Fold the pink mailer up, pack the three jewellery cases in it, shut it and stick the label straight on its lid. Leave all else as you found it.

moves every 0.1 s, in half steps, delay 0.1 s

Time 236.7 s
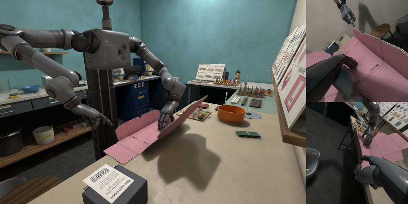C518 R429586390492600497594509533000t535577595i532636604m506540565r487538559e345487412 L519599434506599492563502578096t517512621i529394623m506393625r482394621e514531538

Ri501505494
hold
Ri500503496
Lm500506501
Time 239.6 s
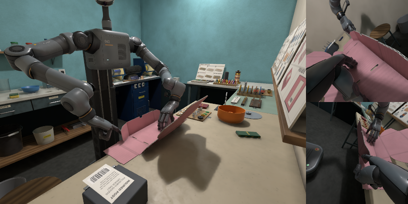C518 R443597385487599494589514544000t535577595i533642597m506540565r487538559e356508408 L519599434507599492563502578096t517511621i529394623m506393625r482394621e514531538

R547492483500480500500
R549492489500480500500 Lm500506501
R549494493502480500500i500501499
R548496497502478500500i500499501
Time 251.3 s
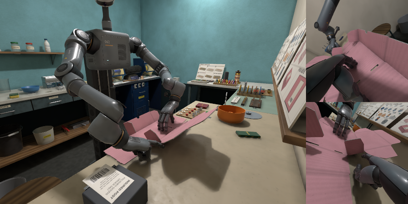C518 R490606363513599505592486536000t535577595i533642596m506540565r487538559e409526408 L519599434507599492562502578096t517512621i529394623m506393624r482394621e515531538

R489508519507496486500
R474508520507500484500i500501500 Lt500496501
R474506520507500484500i500500501
R479502517
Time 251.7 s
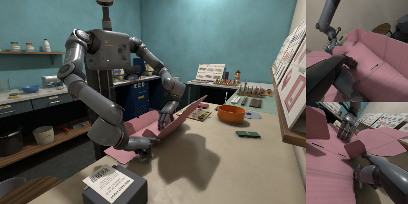C518 R489606368521597510588477540000t535577595i533643596m506540565r487538559e406528409 L519599434507599492563502578096t517511622i529394623m506393624r482394621e515531538

R483498515
R483496515i500501498e456502497 Lm500503502
R483498515i501504494e460498497
R489500507i501504494
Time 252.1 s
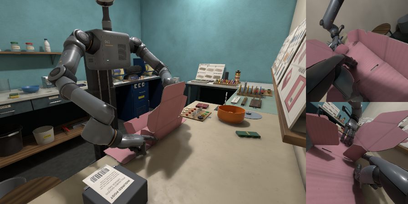C518 R485605372525596511588473540000t535577595i533642598m506540565r487538559e396530410 L519599434507599492563502578096t517511622i529394623m506393624r482394621e515531538

Ri501504494
R511502493i500501498
R517502487i500499501
R515502483502502500500i500497505
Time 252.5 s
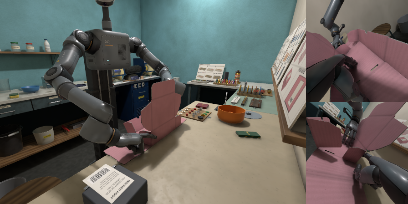C518 R484605373525596511588473540000t535577595i534645592m506540565r487538559e394530409 L519599434507599492563502578096t517511622i529394623m506393624r482394621e515531538

R509504481502506500500i499496506
R481504479500518500500i499496505
R451502480498528500500i500497504
R426496499498526504500i500500499
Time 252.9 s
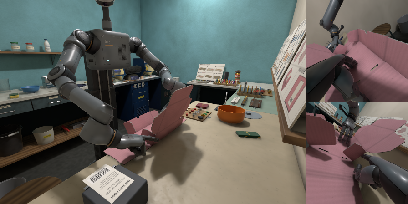C518 R484605369525596510590473534000t535577595i533641598m506540565r487538559e394530409 L519599434506599492563502578096t517511622i529394623m506393625r482394621e515531538

R412492520499520508500i500502498
R409490534499516510500i500503496e381462509
R411490538499512510500e393448510
R417494544499510508500i501504495e407448515
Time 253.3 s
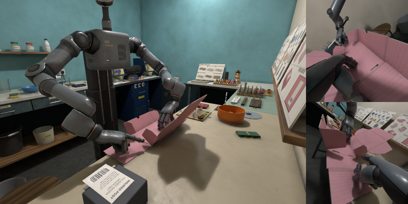C518 R465602373522598504596478518000t535577595i533641599m506540565r487538559e368526412 L519599434507599492563502578096t517511622i529394623m506393625r482394621e515531538

R422500549500510506500i501504495e418452520
R432508553502508502500e432458523
R442512556502506498500i500501498
R446514558502506498500
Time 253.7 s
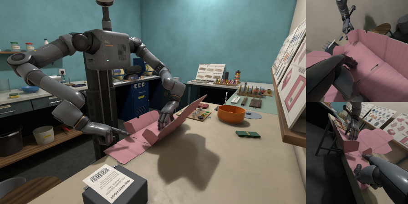C518 R447601384518598502598482511000t535577595i534645594m506540565r487538559e349514416 L519599434507599492563502578096t517511622i529394623m506393625r482394621e515531538

R448516560502506498500i500499502
R454514561500506498500i500498502
R465512562500506498500
R492510556e483490515
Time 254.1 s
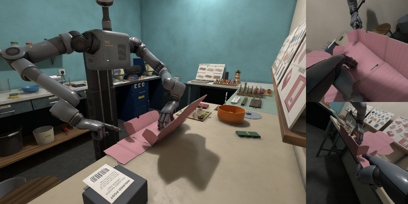C518 R435604398520598501598480506000t535577595i533644595m506540565r487538559e339507422 L519599434507599492563502578096t517511622i529394623m506393625r482394621e515531538

R521504548e488524525
R537500545502500500500
R539498537
R537492515
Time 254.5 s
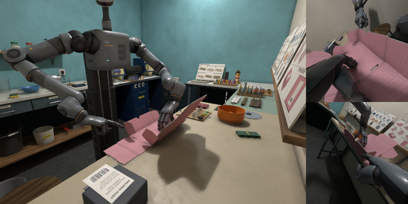C518 R437604410521598501598479505000t535577595i533643596m506540565r487538559e335511429 L519599434507599492563502578096t517511622i529394623m506393625r482394621e515531538

R534486494
R531484482
R528486478
R526490478i500500501
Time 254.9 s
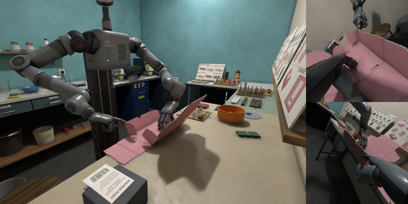C518 R444601411521598501598479505000t535577595i533642597m506540565r487538559e337518431 L519599434507599492563502578096t517511622i529394623m506393625r482394621e515531538

R526494480
R517498487
Ri500502498
R496504502i501504495
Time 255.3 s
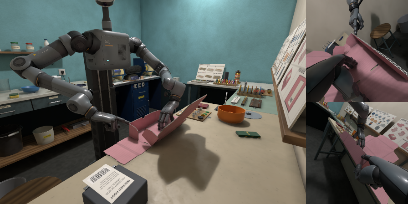C518 R448599408521598501598479505000t535577595i533641599m506540565r487538559e340519429 L519599434507599492562502578096t517511622i529394623m506393625r482394621e515531538

R487508507
R479510509i501504495
R474510504500502500500i501504494
R463508491500506502500i500502497
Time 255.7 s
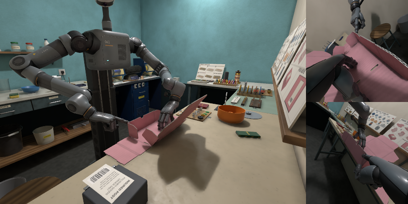C518 R446600410521598501598479505000t535577595i534645594m506540565r487538559e338518430 L519599434507599492562502578096t517511622i529394623m506393625r482394621e515531538

R454506477502510502500i500500499
R449510460502512500500i500499501 Lm500504501
R446514444500512500500e501436464
R451514432500512502500i500502498e504452470
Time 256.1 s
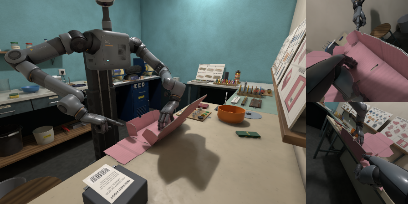C518 R435601406521598500598479498000t535577595i534644595m506540565r487538559e334509430 L519599434507599492562502578096t517511622i529394623m506393625r482394621e515531538

R457516427500510502500e498496500
R472510450500506500500i500502497e493514516 Lm500504502
R489504479i500499501e497508508
Ri500497503
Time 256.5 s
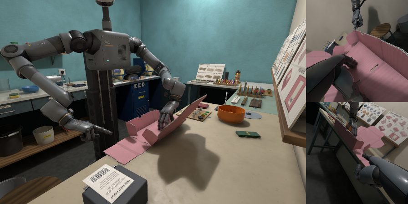C518 R426604392521598498597479491000t535577595i534645593m506540565r487538559e334506428 L519599434507599492563502578096t517511622i529394623m506393624r482394621e515531538

hold
hold
hold
hold
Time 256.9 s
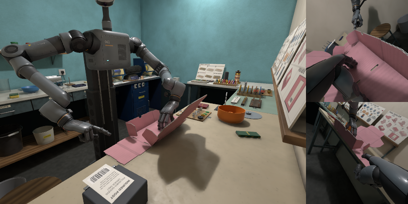C518 R425604392521598498597479491000t535577595i533642596m506540565r487538559e334506428 L519599434507599492562502578096t517511622i529394623m506393624r482394621e515531538

R504502498
Lm500504502
hold
R502502498 Lt501496501
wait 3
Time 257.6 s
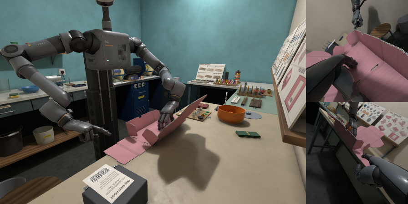C518 R425604392521598498597479491000t535577595i533642596m506540565r487538559e334505428 L519599434507599492563502578096t517511622i529394623m506393625r482394621e515531538

hold
hold
hold
hold
Lt500496501
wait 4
Lm500503502
hold
Lt500497500
hold
R501514488502504500500
R498540472500512498500
R500562468500516496500 Lm500504502
R505574482500514494500
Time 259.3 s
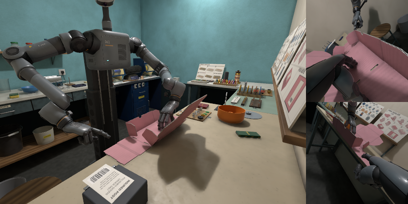C518 R425607390521598497597478487000t535577595i533642596m506540565r487538559e334510429 L520599434507599492563502578096t517511621i529394623m506392625r482394621e515531538

R517562489498510494500
R531536482498506496500
R536508475
R532482476500498502500
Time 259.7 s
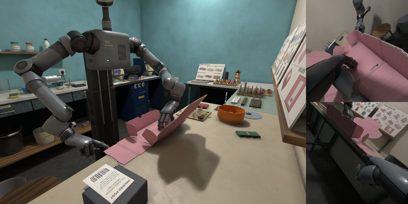C518 R428620386526597495594474480000t535577595i533642596m506540565r487538559e340524434 L520599434507599492562502578096t517511621i529394623m506392625r482394621e515531538

R522466479500494502500e504472468
R517454483500490500500e497474480
R517450485500482500500i500501500e499482486 Lm500505501
R524450480500472500500i500500501e511496483
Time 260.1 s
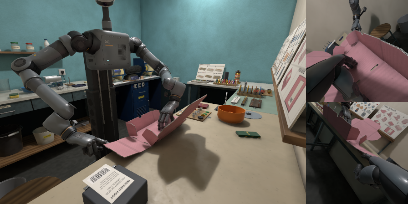C518 R433613382525597496595474484000t535577595i533642597m506540565r487538559e341520428 L520599434507599492563502578096t517511621i529394623m506393625r482394621e515531538

R532452474502464500500i500501499e526506478
R538454473502458498500e538512469
R542456475502456498500i501504495
R546460479502456498500i501504495
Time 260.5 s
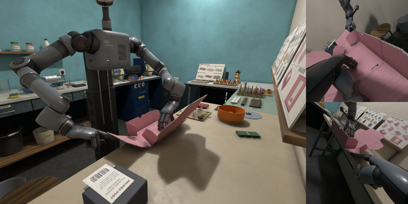C518 R439602378526597502596474509000t535577595i533640600m506540565r487538559e346520423 L519599434507599492563502578096t517511621i529394623m506393624r482394621e515531538

R547464481502456496500
R549466483502456496500i501504495
R553468488502458496500i501504494
R554470496502458496500
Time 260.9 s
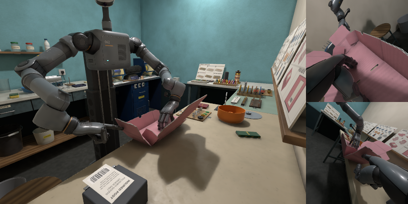C518 R448593375526596512587471540000t535577595i533643596m506540565r487538559e359523414 L519599434507599492563502578096t517511621i529394623m506393624r482394621e515531538

R556474504504458496500i500504494
R558476508504460496500i500500498
R559480512504466498500i500497503
R555484516502478498500i499493508 Lm500505502
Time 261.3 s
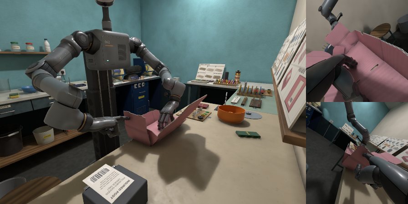C518 R460587376524594522569467564000t535577595i534647591m506540565r487538559e378525407 L519599434507599492563502578096t517511621i529394623m506393624r482394621e515531538

R551492520i499496506
R549502522i499496505
R549506520i499496505e524502500
R549512520
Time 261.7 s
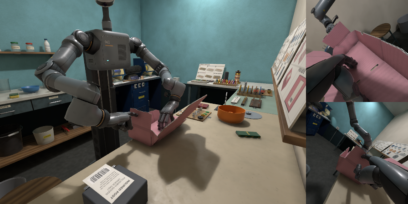C518 R471584380523594526562466571000t535577595i533640599m506540565r487538559e387525406 L519599434507599492563502578096t517511621i529394623m506393624r482394621e515531538

R547518517i500498503
R543528515i500502498
R535532509i501506493
R522538502i501508489
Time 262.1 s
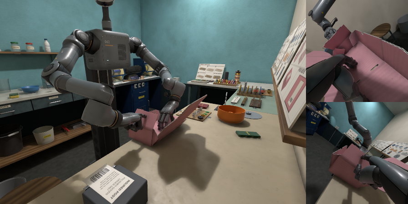C518 R480587385523594526562465571000t535577595i533639601m506540565r487538559e394527407 L519599434507599492563502578096t517511621i529394623m506393624r482394621e515531538

R512540497498502504500i501508489
R508540495i501506492
R508532495i500499503 Lm500505503
Ri499495508
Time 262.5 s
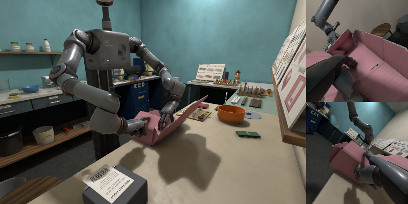C518 R483595385522594526562466571002t535577595i534650586m506540565r487538559e400528408 L519599434507599492562502578096t517511621i529394623m506393624r482394621e515531538

Ri499491513
Ri499491512 Lm500505502
Ri499491512
Ri499490512
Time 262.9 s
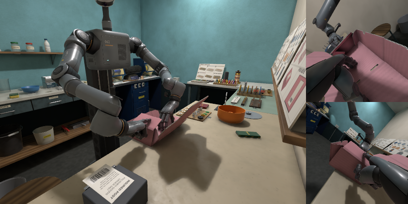C518 R484596386522594526562466570000t535577595i534648590m506540565r487538559e402529409 L520599434507599492562502578096t517511621i529394623m506392625r482394621e515531538

Ri499490511
Ri499490511 Lm500506501
R500510494i499490511
R500510494496500504500i499490511
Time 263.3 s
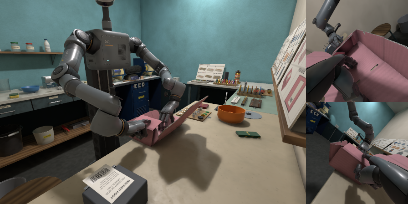C518 R484596386523594526562465570000t535577595i534644595m506540565r487538559e402529409 L520599434507599492562502578096t517511621i529394623m506392625r482394621e515531538

Lt501497501m500506501
Ri499491509
Ri499493508 Lt501497501
Ri499494506
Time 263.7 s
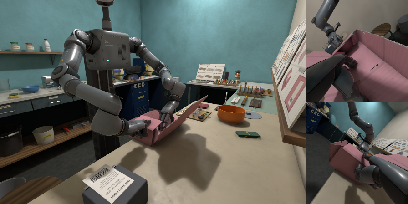C518 R484595386522594526562466571000t535577595i533643596m506540565r487538559e401529409 L519599434507599492562502578096t517511621i529394623m506393624r482394621e515531538

hold
Ri500497504
Ri499495505
Lm500505502
Ri500497504
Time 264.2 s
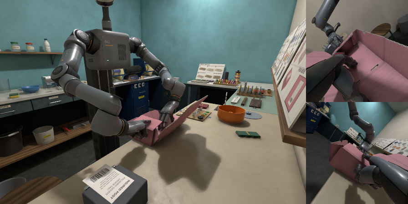C518 R484596385522594525562466571000t535577595i534645594m506540565r487538559e401529409 L519599434507599492563502578096t517511621i529394623m506393624r482394621e515531538

Ri499494507
Ri499492509
Ri499495506
Ri499494506
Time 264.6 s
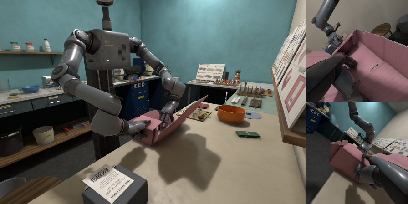C518 R484596385522594525562466571000t535577595i534644595m506540565r487538559e401529409 L519599434507599492563502578096t517511622i529394623m506393624r482394621e515531538

hold
Lm500505503
Ri499492509
hold
hold
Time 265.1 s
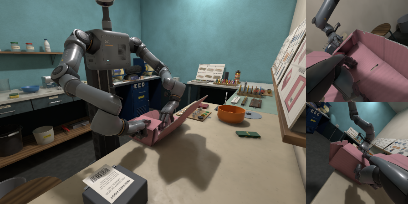C518 R484596386522594525562467571000t535577595i533644595m506540565r487538559e401529409 L519599434507599492563502578096t517511622i529394623m506393625r482394621e515531538

Ri499491509
Ri499491510
Ri499490510 Lm500505501
hold
Ri499492508
hold
Ri499493507 Lm500506501
Ri499493507
Ri499493507
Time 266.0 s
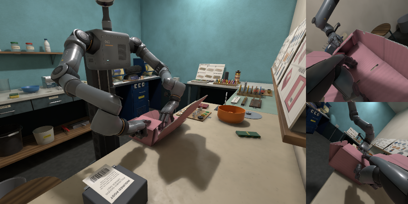C518 R484595386522594525562466571000t535577595i533643596m506540565r487538559e401529409 L519599434507599492563502578096t517511622i529394623m506393625r482394621e515531538

hold
hold
Lm500506502
Ri499492508
Ri499492509
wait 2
Lm500506503
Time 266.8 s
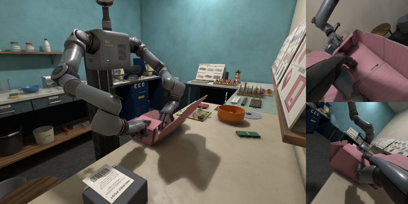C518 R484596386522594525562466571000t535577595i533643596m506540565r487538559e401529409 L519599434507599492563502578096t517511622i529394623m506393624r482394621e515531538

Ri499494506
Ri499496504
Ri500497503
hold
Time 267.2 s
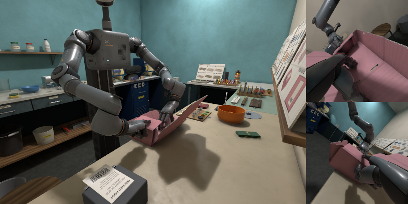C518 R484596386522594525562466571000t535577595i533644595m506540565r487538559e401529409 L519599434507599492563502578096t517511622i529394623m506393625r482394621e515531538

Ri499495505
Ri499494506
Ri499493508
Ri499492509 Lm500506501
Ri499493508
Ri499492509
Ri499491509
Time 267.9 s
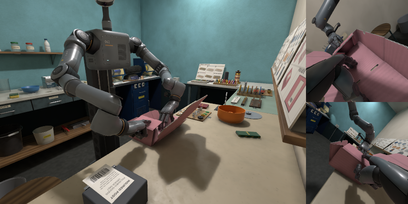C518 R484596386522594525562466571000t535577595i533643596m506540565r487538559e401529409 L519599434507599492563502578096t517511622i529394623m506393624r482394621e515531538

hold
Ri499491509
Ri499491509
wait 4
Ri499492508
hold
hold
hold
Ri499493508
hold
hold
Ri499493507 Lm500505502
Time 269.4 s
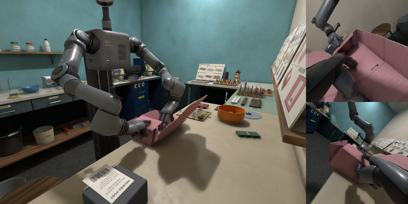C518 R484596386522594525562466571000t535577595i533643596m506540565r487538559e401529409 L519599434507599492563502578096t517511622i529394623m506393624r482394621e515531538

Ri499496504 Le510488495
Ri500498502 Le527466492
L500528506e533452486
Ri500497503 Le529448482
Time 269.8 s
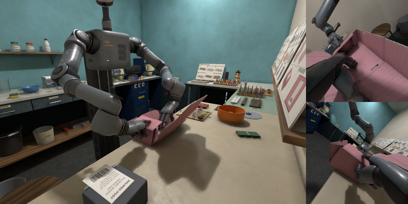C518 R484596386522594525562466571000t535577595i533644595m506540565r487538559e401529409 L519599434507599492563502578096t517511622i529394623m506393624r482394621e518527537

Ri499496504 Le526446476
Ri499495505 Le520450471
Ri499493508 Le514452469
Ri499492509 Lm500505502e509456465
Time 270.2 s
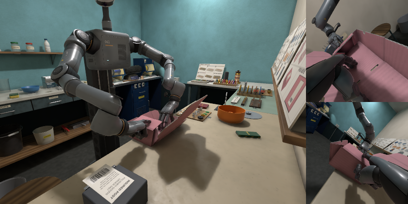C518 R484596385522594525562467571000t535577595i534644594m506540565r487538559e401529409 L519599434507599492563502578096t517511622i529394623m506393624r482394621e525514534

Ri499494508 L499526508t500490504i499506502r500502500e506456466
Ri499493508 L497502510t500484503i499513502m500509501r501507500e509464487
Ri499492508 L493474512t500481502i498516501m500512500r501511500e514464507
Ri499495506 L491440509504500500500t500488500i499512500r501511500e519450515
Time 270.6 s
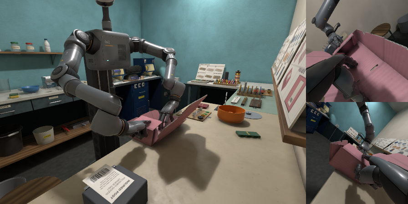C518 R484596385522594525562466571000t535577595i533644595m506540565r487538559e401529409 L519599435507600493563501578092t517505624i529399625m506395625r482396621e527504529

R496506498 L487420509502498500500t500493499i499509500m500510499r501511500e521436522
Ri499495505 L479426507498486502500t500498499m500511500r501511500e517430517
Ri500499500 L472438500496472504500t500487499i499508500m500504500e511430513
Ri500502497e498498498 L470456498494468504500t499500500i500501500m500501500r500500499e509456519
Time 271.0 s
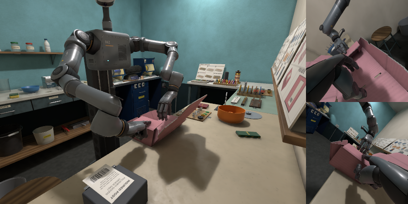C518 R484596385522594525562466571000t535577595i533644596m506540565r487538559e401529409 L516584436507600493559501581063t517492624i527414625m506410625r484411621e532490533

Ri500499500 L468474496492468505500t500499500i500500499m500501500r500502500
Ri500496504 L466482496491468507500t500505500i500498500m500504500r500501500
Ri499492509 L466482496491464507500t500503500
Ri499493508 L468482496489456507500
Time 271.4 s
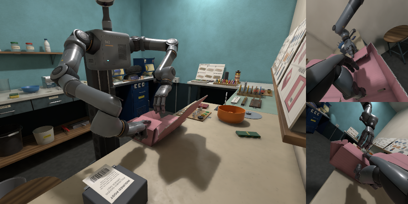C518 R484597385522594525562467571000t535577595i534646592m506540565r487538559e401529408 L509576435505599490538508592058t517489623i527416624m506413625r484414621e533490540

Ri499496506 L467480492488452505500
Ri499496506 L465482489488452505500
L463484489488452505500
Ri499494507 L463486489488452503500e460580499
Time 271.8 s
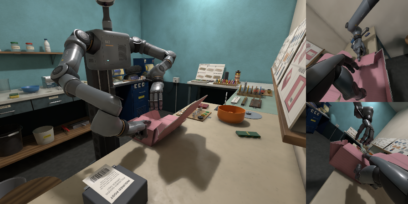C518 R484596385522594525562467571000t535577595i534645594m506540565r487538559e401528408 L501571434505598483504517599060t517491624i527415625m506415625r484415621e529511549

Ri499492509 L461490489488452501500e455574485
L459494489486452499500e450572472
L455500487486452495500e443570462
Ri499494507 L453506485488452493500e435564451
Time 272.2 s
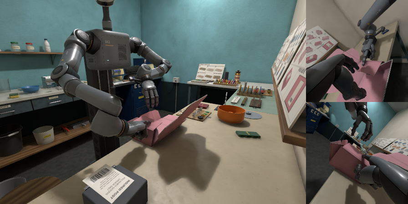C518 R484596385522594525562467571000t535577595i533644596m506540565r487538559e401528408 L492568431511596476469526591060t517491624i527415625m506415625r484415621e520527547

Ri499495505 L451510484489452491500e428556443
Ri500497503 L449514484487452489500e422550438
Ri500499501 L447516482487454489500e417540434
Ri500497503 L449516482489454489500e413530432
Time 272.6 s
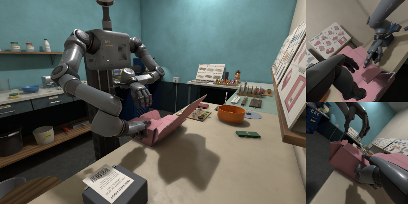C518 R484596385522594525562467571000t535577595i533644595m506540565r487538559e401528409 L482569428526593472441538572060t517491624i527415625m506415625r484415621e504540535

Ri499496505 L453518481491458489500
Ri499495506 L459520481491462489500e424506440
Ri499492508 L477524484492476493500e459492453
Ri499492509 L499526488498490498500e496484470
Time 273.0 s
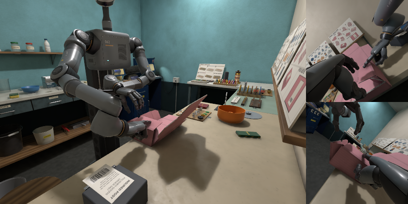C518 R484596385522594525562467571000t535577595i534645594m506540565r487538559e401528409 L472573424542587475426548546060t517491624i527415625m506415625r484415621e486544521

Ri499491510 L511528491e507488484
Ri499491510 L511528489e509490491
Ri499490510 L509528489e511486487
Ri499491509 L509528489e513484485
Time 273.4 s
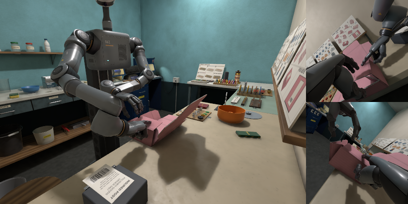C518 R484596385522594525562467571000t535577595i533643596m506540565r487538559e401529408 L473578422544587476424550542060t517491624i527415625m506415625r484415621e486541516

Ri499493507 L507520492e509488489
R496508496498500502500
Ri499494506 L502500498
R498506498i499494506
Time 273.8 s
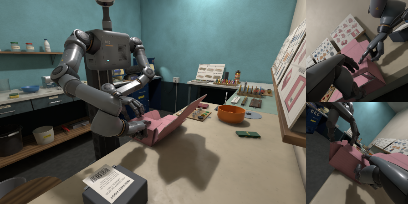C518 R484596385522594526562466571000t535577595i533643596m506540565r487538559e401529408 L474582420544587476424550542060t517491624i527415625m506415625r484415621e487539514

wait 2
L500502498
hold
L500502498
Ri499494507
